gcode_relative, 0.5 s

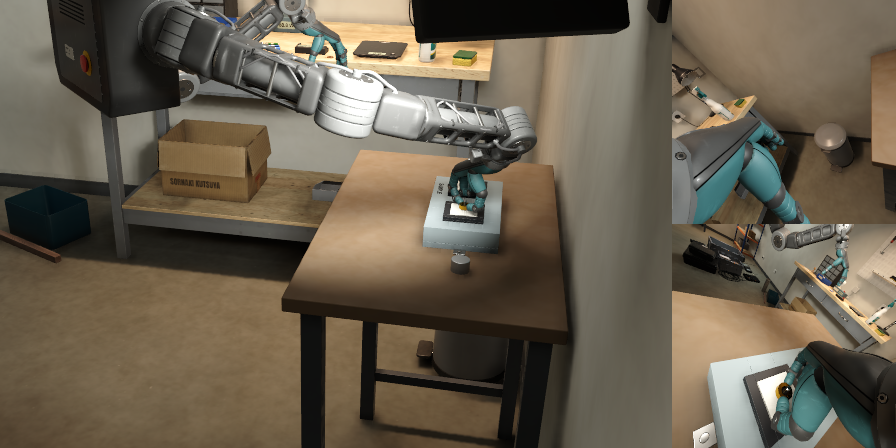R 520 -491 56, -2 -2 -100, 13 99 -2, 9, tips 17 30 106, 18 63 107, 6 45 64, -10 43 57. L 632 188 187, 0 0 -100, -100 0 0, 96, tips 15 12 123, 21 -106 124, 4 -106 125, -13 -107 122. Base. Camera -580 -1599 740, 52 74 -42, 82 -57 1

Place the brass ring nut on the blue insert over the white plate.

T1 G91 G1 X-1.9 Y-3.5 Z-0.7 A-0.2 B-0.6 C-46.4 S5.2
